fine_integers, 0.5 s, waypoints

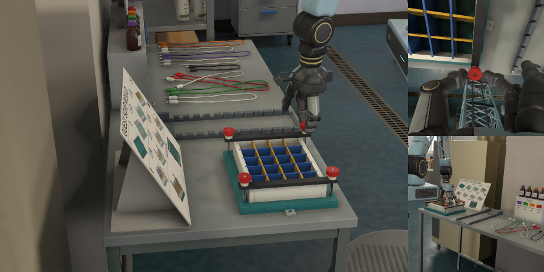R 437 217 989, 1 -5 -100, 25 -97 5, 35, tips 0 -31 176, 30 103 172, 0 27 178, -30 101 173. Base. Camera 571 1829 1736, 9 -89 -44, -100 -9 -2
43719,21740,98858,30654,3952,82,3475,0,-3137,17573,3034,10334,17249,0,2668,17806,-3034,10125,17324,0,0,0

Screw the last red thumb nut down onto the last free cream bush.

43751,21800,98805,23952,19778,524,3524,0,-3030,17572,3034,12370,15779,0,2832,17803,-3034,12352,15757,9,3,-3
